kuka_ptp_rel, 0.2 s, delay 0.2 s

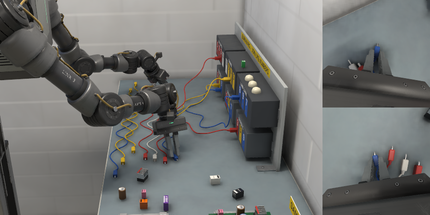R joints 35 -10 -45 56 -24 -99 141, 528 -41 21, 11 -40 -91, -97 -25 0, 13. L joints 17 19 19 64 0 -50 18, 582 610 20, 49 39 -78, 62 -78 0, 13. Torso joints 931. Base. Camera 332 -1410 813, 10 91 -41, 99 -12 -2

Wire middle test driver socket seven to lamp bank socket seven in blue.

R: PTP_REL {A1 -0.59, A2 0.07, A3 1.57, A4 3.67, A5 -0.60, A6 -3.32, A7 -0.86}
R: GRIP(0.0)
L: PTP_REL {A1 -0.74, A2 -0.23, A3 0.18, A4 4.05, A5 0.02, A6 -3.27, A7 0.05}
L: GRIP(0.0)
